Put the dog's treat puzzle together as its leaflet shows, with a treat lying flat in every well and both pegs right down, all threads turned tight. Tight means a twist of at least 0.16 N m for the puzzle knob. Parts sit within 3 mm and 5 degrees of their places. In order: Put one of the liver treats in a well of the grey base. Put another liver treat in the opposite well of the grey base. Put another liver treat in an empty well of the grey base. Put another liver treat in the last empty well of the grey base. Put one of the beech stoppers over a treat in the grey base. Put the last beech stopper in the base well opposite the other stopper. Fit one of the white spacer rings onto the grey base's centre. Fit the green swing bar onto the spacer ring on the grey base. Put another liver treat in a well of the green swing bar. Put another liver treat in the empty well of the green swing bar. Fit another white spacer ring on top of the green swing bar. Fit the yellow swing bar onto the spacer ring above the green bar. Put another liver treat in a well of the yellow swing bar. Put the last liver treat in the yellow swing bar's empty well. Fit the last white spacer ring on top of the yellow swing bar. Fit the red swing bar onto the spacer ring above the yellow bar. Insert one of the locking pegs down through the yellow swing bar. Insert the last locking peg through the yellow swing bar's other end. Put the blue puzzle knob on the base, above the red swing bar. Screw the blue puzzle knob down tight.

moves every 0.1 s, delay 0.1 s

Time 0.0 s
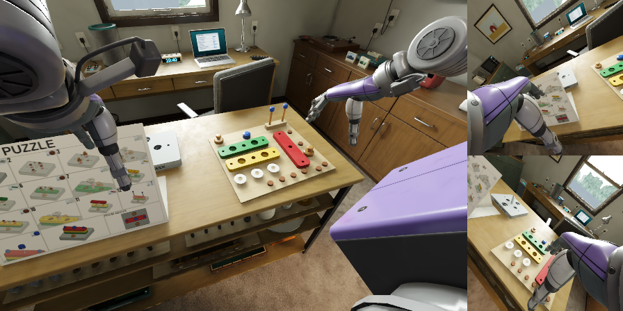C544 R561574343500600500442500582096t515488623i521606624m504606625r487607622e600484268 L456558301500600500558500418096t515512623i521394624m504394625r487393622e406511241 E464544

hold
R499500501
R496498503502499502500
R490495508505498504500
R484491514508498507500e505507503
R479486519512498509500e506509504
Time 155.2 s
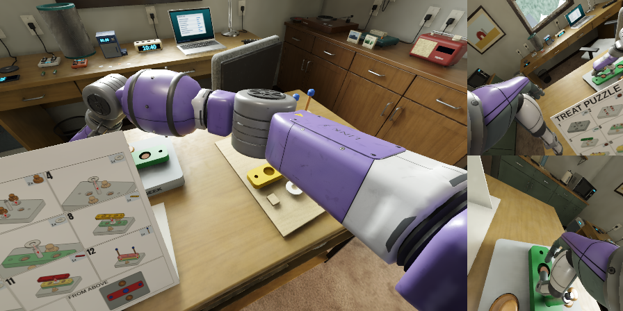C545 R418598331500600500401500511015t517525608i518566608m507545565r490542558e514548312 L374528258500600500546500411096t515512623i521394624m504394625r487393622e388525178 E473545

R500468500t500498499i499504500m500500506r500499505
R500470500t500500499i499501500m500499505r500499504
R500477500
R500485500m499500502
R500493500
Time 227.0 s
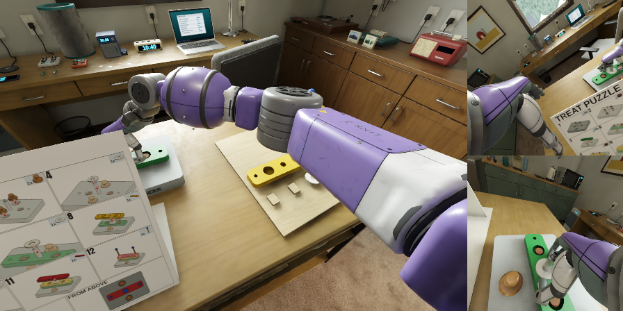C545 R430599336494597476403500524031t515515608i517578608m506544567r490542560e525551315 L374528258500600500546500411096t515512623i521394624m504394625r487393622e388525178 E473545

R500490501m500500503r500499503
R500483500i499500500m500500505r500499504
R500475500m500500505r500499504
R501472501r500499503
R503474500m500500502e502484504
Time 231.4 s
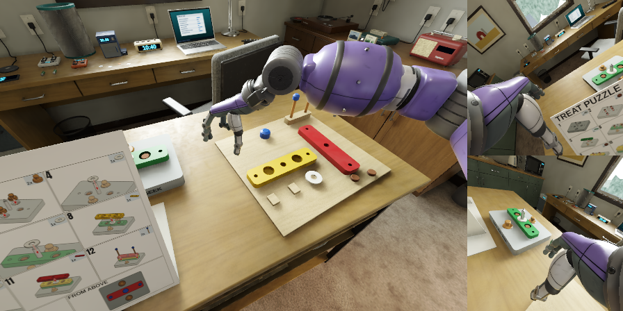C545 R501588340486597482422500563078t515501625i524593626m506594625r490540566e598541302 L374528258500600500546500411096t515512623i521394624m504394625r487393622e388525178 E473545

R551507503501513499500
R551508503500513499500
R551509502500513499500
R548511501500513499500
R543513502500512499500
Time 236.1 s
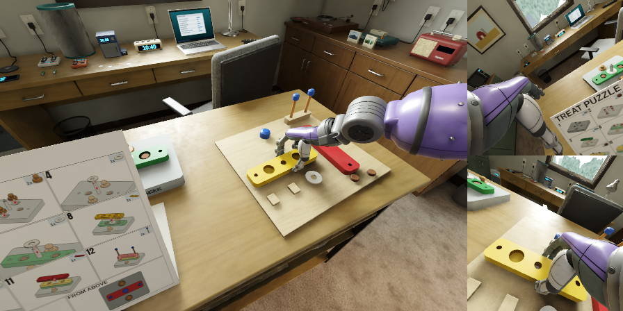C545 R541605341482598490455500589048t514515624i524578625m507579625r490541558e617534281 L374527258500600500546500411096t515512623i521394624m504394625r487393622e388525178 E473545

R467479499t502523496r500501499
R458479499
R453481499500501500500e478510531
R450482499r500501499
R449483499
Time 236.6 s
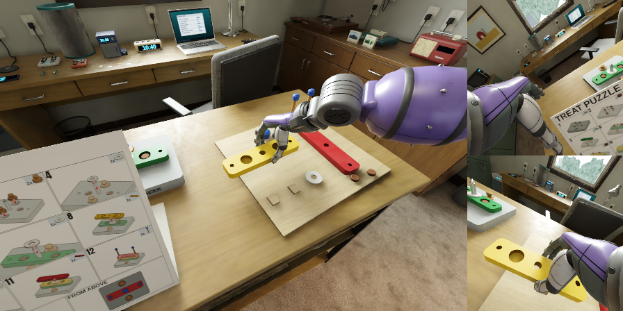C545 R520594341482598491455500589048t514515624i524578625m507579625r490542556e607539294 L374527258500600500546500411096t515512623i521394624m504394625r487393622e388525178 E473545

R450485498
R450485498500501501500
R449485498e457503530
R449486498e452499528
R448487498
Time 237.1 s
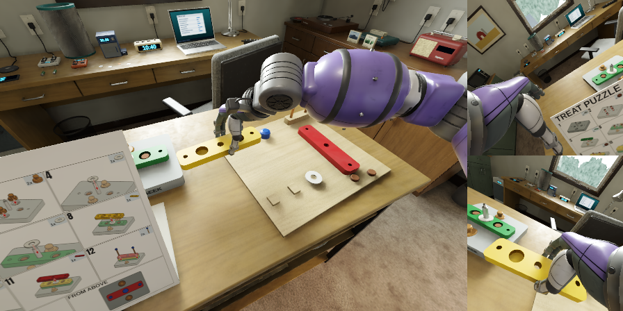C545 R490585340482598490456501590048t514515624i524578625m507579625r490543555e585542311 L374528258500600500546500411096t515512623i521394624m504394625r487393622e388525178 E473545

R448487499500501500500
R448487499
R449488498501501500500
R449489498t503524495e448495509
R448490498e448493505
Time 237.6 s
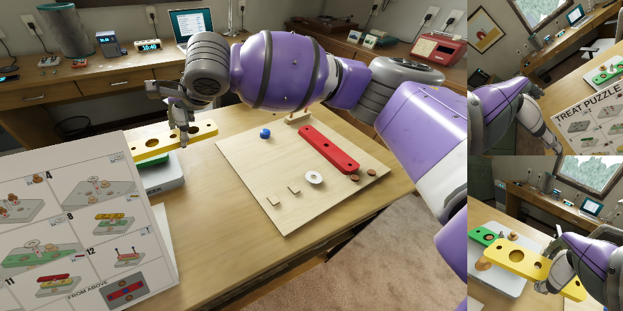C545 R461579339482598491458501591048t514515624i524578625m507579625r490543555e556541320 L374528258500600500546500411096t515512623i521394624m504394625r487393622e388525178 E473545

R449491498e449494501
R453494498500501501500e454494498
R457498498e457497495
R466502499
R478507500
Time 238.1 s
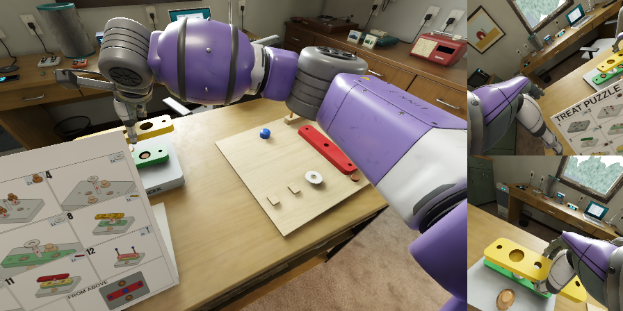C545 R438576338482598490458501591048t515515624i524578625m507579625r490543555e532540319 L374528258500600500546500411096t515512623i521394624m504394625r487393622e388525178 E473545

R489511500
R497510500
R500506500
hold
R500500500
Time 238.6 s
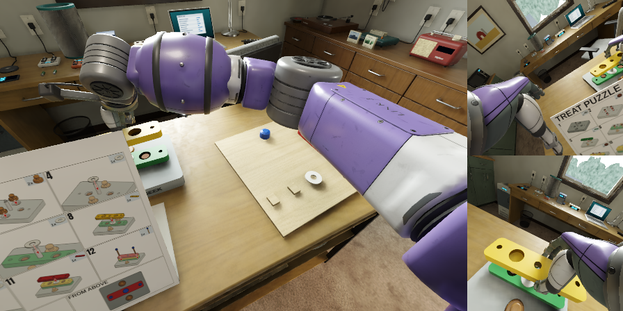C545 R434581338481598491458501591048t515515624i524578625m507579625r490543555e529542318 L374528258500600500546500411096t515512623i521394624m504394625r487393622e388525178 E473545

hold
hold
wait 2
R500505500500501501500
R500511499499501502500
R500513499
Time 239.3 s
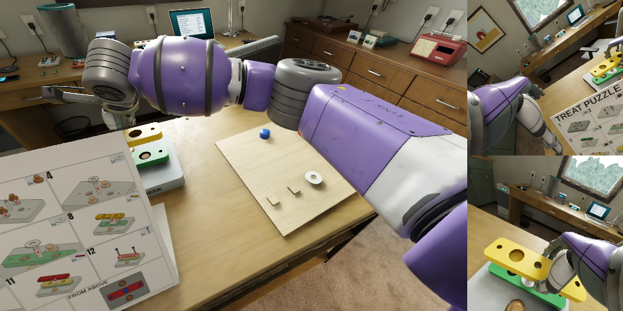C545 R434584338480597490459501591048t515515624i524578625m507579625r490543555e530544318 L374528258500600500546500411096t515512623i521394624m504394625r487393622e388525178 E473545

R500512500
R500512500
R500513500
R500516500
R500518500e501507499
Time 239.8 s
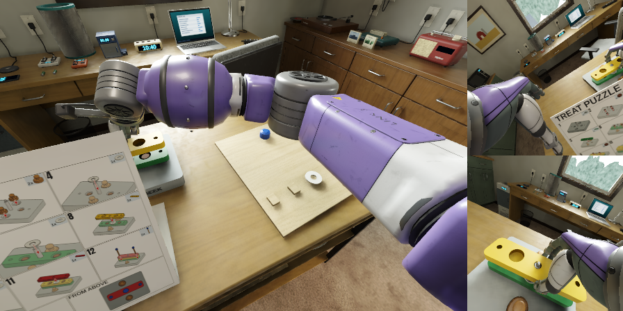C545 R434592338480597490459501591048t515515624i524578625m507579625r490543555e530548317 L374528258500600500546500411096t515512623i521394624m504394625r487393622e388525178 E473545

R500514500e501503500
R500508500
R501504500
hold
hold
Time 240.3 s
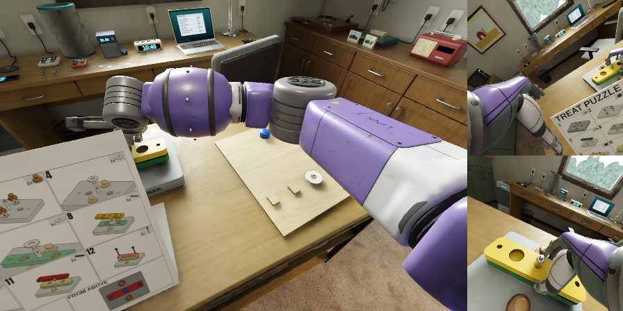C545 R434595338480597490459500591048t515515624i524578625m506578625r490543555e530549317 L374527258500600500546500411096t515512623i521394624m504394625r487393622e388525178 E473545

hold
hold
R500500500t501523496m499490499
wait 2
Rt500512498i499493499m500495499
R500500500t500501500i501500500m500500499
Rt500499500i500501500m500501500
R500499500t500499500i500502500m500502500
R500495500t500499500i500502500m500502500
R500491500t500498500i500503500m500503500
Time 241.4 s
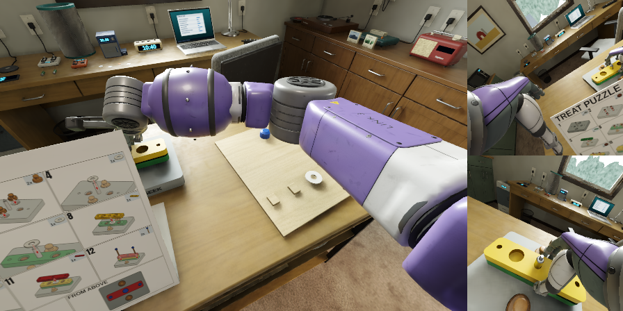C545 R434595338480597490459501591053t515512624i524580625m506581625r490543555e530548317 L374527258500600500546500411096t515512623i521394624m504394625r487393622e388525178 E473545

R501485500t500494500i500505500m500505500r500499504
R502480500t500496500i500504500m500504500r500497506
R506480500m500502500r500497507
R510484500r500499506
R511491500r500500504
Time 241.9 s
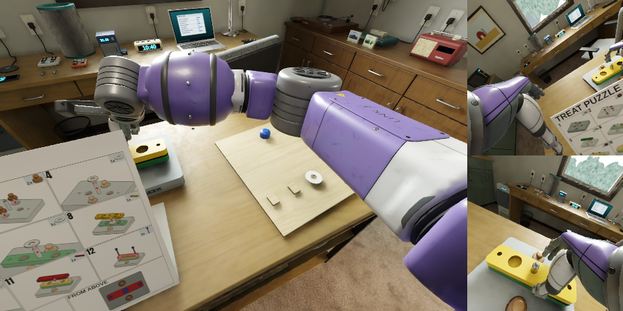C545 R436586338480597490459500591062t515508624i524585625m506585625r490540562e532545319 L374527258500600500546500411096t515512623i521394624m504394625r487393622e388525178 E473545

R509496500
R505499500r500500501
Rr500500501
hold
hold
hold
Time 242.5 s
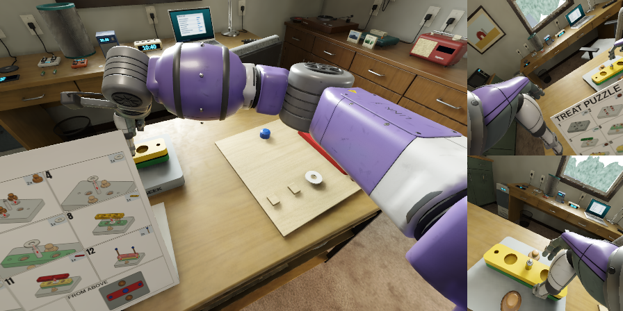C545 R439584338480597490459501591062t515508624i524585625m506585625r490540566e535544319 L374527258500600500546500411096t515512623i521394624m504394625r487393622e388525178 E473545

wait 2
Ri500501500m500499500
Rt500496500i498506501m499489498
Rt500488501i495513501m499467479
Rt500483499i494514500m500462461
Rt500485498i494513498m500474456
Ri496507498
hold
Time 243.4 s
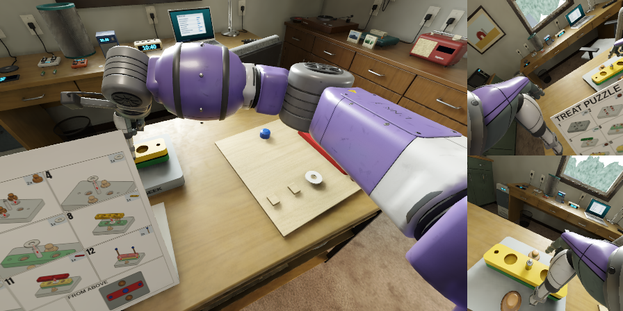C545 R439584338480597490459501591069t515490624i517603625m506544582r490540566e535544319 L374527258500600500546500411096t515512623i521394624m504394625r487393622e388525178 E473545

Rm500499496
hold
R502499500t500505501i499490501
R506496500t500510501i499485501
R515494500t500513501i500485496
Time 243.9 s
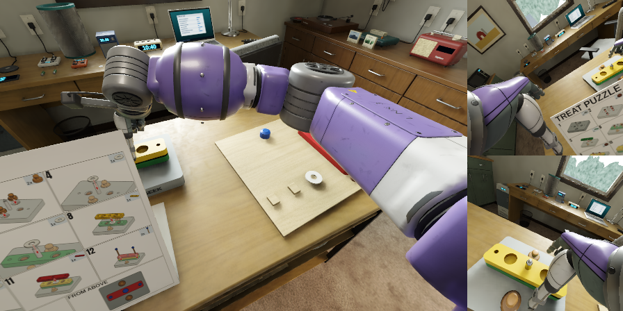C545 R441583338480597490459500591057t515496624i515593625m506543575r490540566e536544319 L374527258500600500546500411096t515512623i521394624m504394625r487393622e388525178 E473545

R525495499501500499500t500511499i500487489e523496503
R535497499501500498500t500511493i501487484e532496503
R544499499501500498500t500512485i501489487e540497502
R551501499500500498500t500511484i501491493e547499499
R553502499500500498500t500509489i500498498e550497496
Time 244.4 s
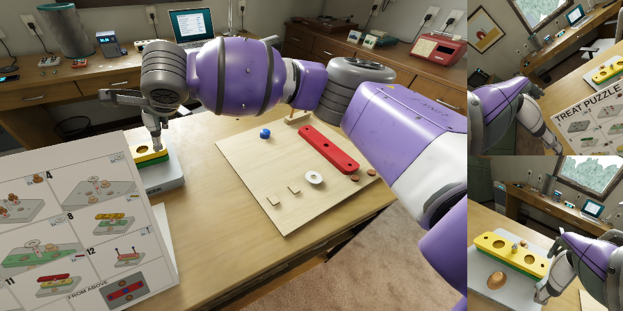C545 R463582337482598492459500591028t516515609i516573607m506543575r490540566e555543320 L374528258500600500546500411096t515512623i521394624m504394625r487393622e388525178 E473545

R553503499500500498500t500505495i500497500
R553504498500500497500t501503498
R553504498501500497500t501502499i500499500
R554505499t500504499i500497499m500500499r500500499
R554505499500500498500t500501500i500499500r500501500
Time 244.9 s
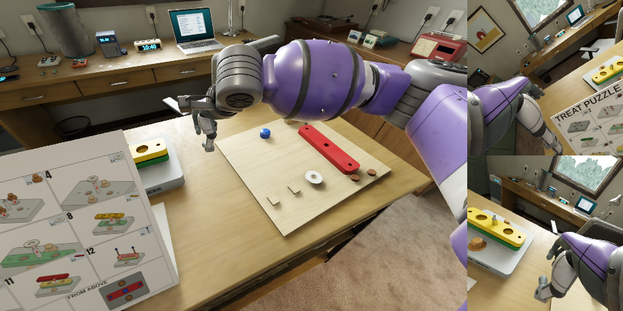C545 R492584337485599494460499591021t516521606i517571607m506543574r490540565e583542313 L374527258500600500546500411096t515512623i521394624m504394625r487393622e388525178 E473545

R553505499500500497500t500501500i500498499
R553505499501500497500t501504500i501496499m501500498r500500498
R552505499501500498500t501501500i500501500m500500501r500499500
R553506498500500498500
R552506498500500498500
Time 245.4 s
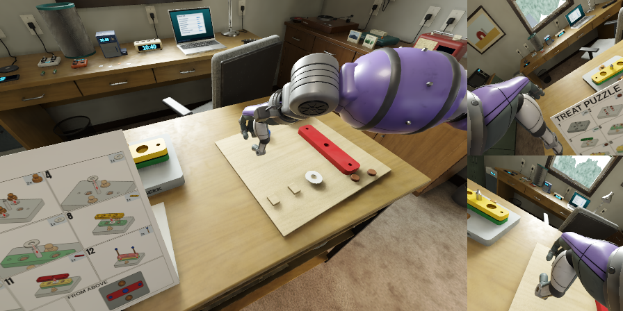C545 R519587336489599495459500591019t517523606i517570607m506543574r490540565e607538294 L374527258500600500546500411096t515512623i521394624m504394625r487393622e388525178 E473545

R552506499501500498500
R554506499501500497500
R552506499
R553507499500501498500e520489457
R553508499501501498500
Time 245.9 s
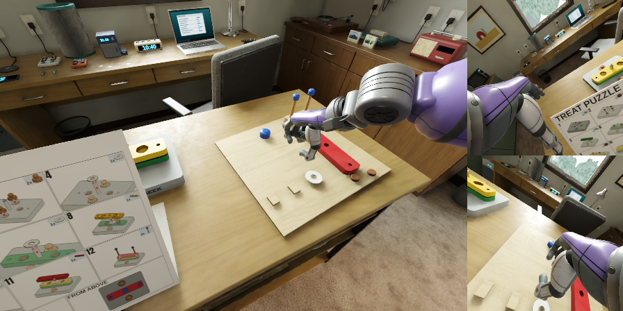C545 R547590335493600497460500592020t517522606i517571607m506543575r490540566e621531271 L374528258500600500546500411096t515512623i521394624m504394625r487393622e388525178 E473545

R553508499501500498500
R553509498500500497500
R553508499
R553509499501500498500e504491471
R553510499501500498500e502493477
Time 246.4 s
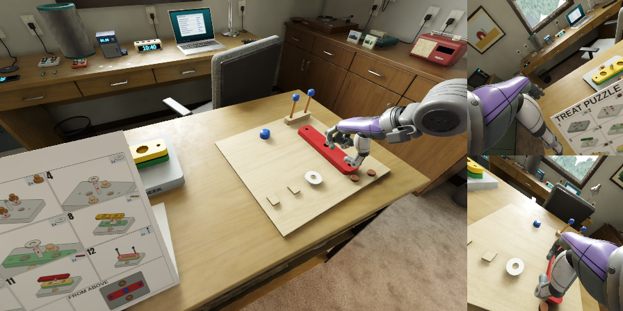C545 R576595334497600498460500592020t517522606i517571607m506543575r490540566e626525252 L374528258500600500546500411096t515512623i521394624m504394625r487393622e388525178 E473545

R551511499501500498500e501497483
R547513499501500498500e501501487
R539514499501500498500e501504491
R526515499
R516516500500500498500
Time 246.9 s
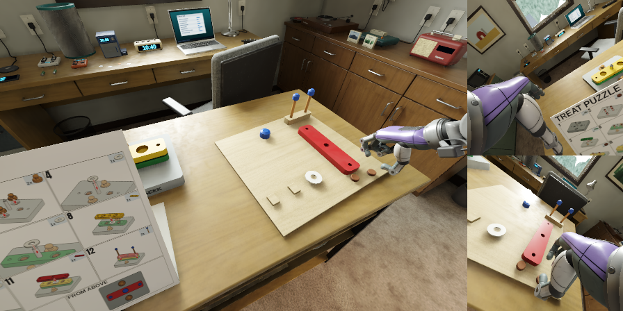C545 R599602334499600500460500592020t517522606i517571607m506543575r490540566e626525246 L374527258500600500546500411096t515512623i521394624m504394625r487393622e388525178 E473545

R507515500
R502510500
hold
hold
hold
hold
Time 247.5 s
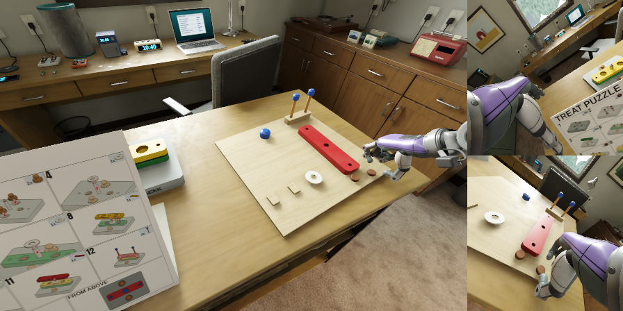C545 R601606334500600500460500592020t517522606i517571607m506543575r490540566e626526247 L374527258500600500546500411096t515512623i521394624m504394625r487393622e388525178 E473545

hold
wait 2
R499504500
R499508501
R499511502
R499512501
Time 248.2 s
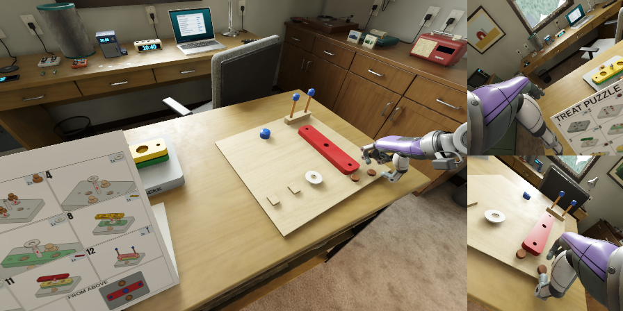C545 R600610334500600500460500592020t517522606i517571607m506543575r490540566e626526249 L374527258500600500546500411096t515512623i521394624m504394625r487393622e388525178 E473545

R500510500
R500507500
hold
R500501500
hold
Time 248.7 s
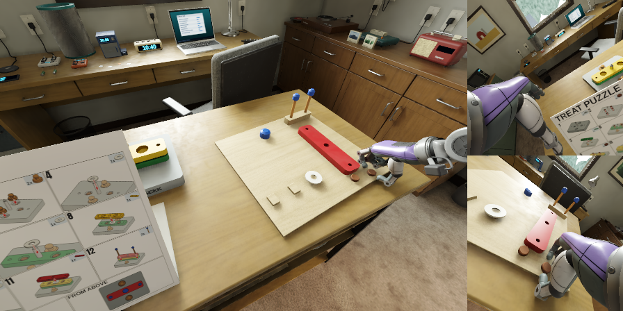C545 R600612334500600500460500592020t517522606i517571607m506543575r490540566e626527251 L374527258500600500546500411096t515512623i521394624m504394625r487393622e388525178 E473545

hold
Rt500502500i500498500
Rt500505501i500496501
Ri500496500
Ri501495500
Rt500502500i501495500
Ri500495500
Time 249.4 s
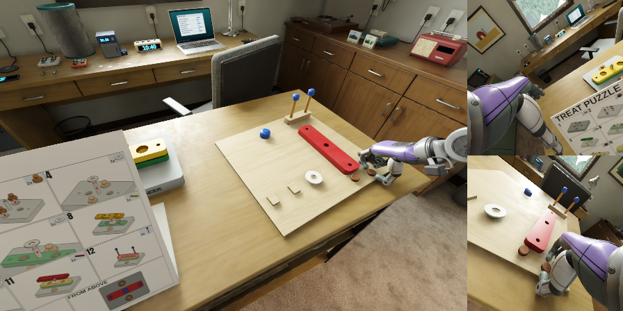C545 R600612334500600500460500592012t517527607i518565608m506543575r490540566e626527251 L374527258500600500546500411096t515512623i521394624m504394625r487393622e388525178 E473545

Rt500502499i500495500
Rt500503500i500495500
Rt500504500i500495500
Rt500499500i500499500
Rt501502498i501497498m500501498r500501499
Rt501503498i501496497m501500497r500500497
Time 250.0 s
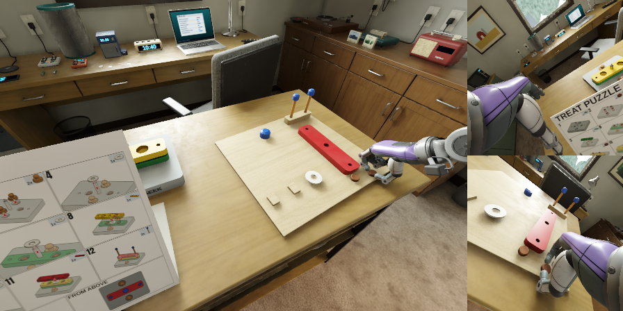C545 R600612334500600500460500592008t517529607i518562609m506543574r490540566e626527251 L374528258500600500546500411096t515512623i521394624m504394625r487393622e388525178 E473545

Rt501505498i501495498m500500497
Rm500500497r500500497
Rm500500497r500500497
Rm500500497
Rt499503498m500500497r500500497
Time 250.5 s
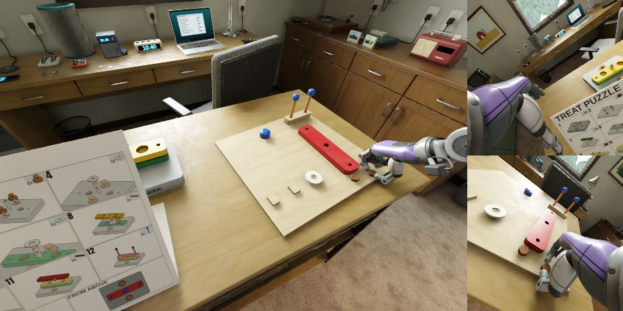C545 R600612334500600500460500592008t518530607i518562609m506543569r490540561e626527251 L374528258500600500546500411096t515512623i521394624m504394625r487393622e388525178 E473545

hold
R500498500m500500497r500501498
R500495500
R499492500
R497488500500499500500i501494497m500501499r500502499
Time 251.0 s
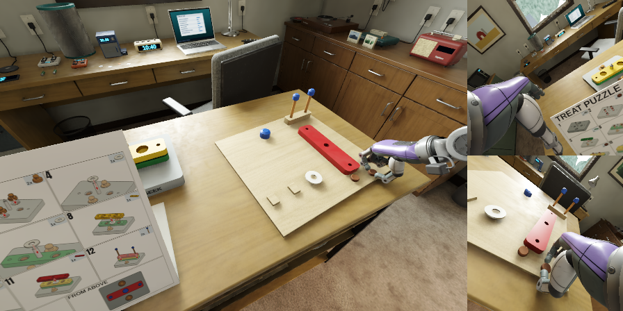C545 R600610334500600500460500592008t518530607i518562609m506543565r490541558e626526250 L374527258500600500546500411096t515512623i521394624m504394625r487393622e388525178 E473545

R488483501500498500500
R478481501500497501500e500498499
R465481501500495500500e499499505
R455483502500495500500e499499510
R448486502500494500500e498502517
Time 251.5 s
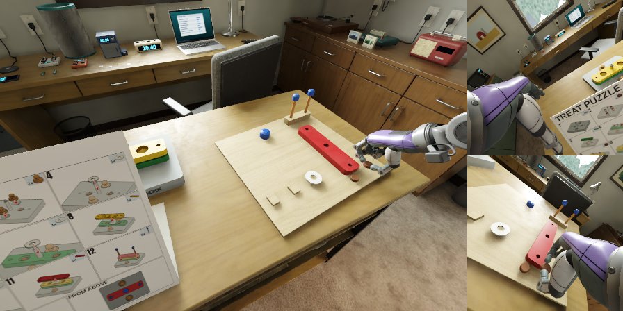C545 R588602335500600500455500589008t518530607i518562609m506544564r490543557e626525251 L374528258500600500546500411096t515512623i521394624m504394625r487393622e388525178 E473545

R447487503500494500500e498505521
R447489503500494501500e496508526
R447490503500494501500e494510530
R446491502500494500500e493512532
R446491502500494500500
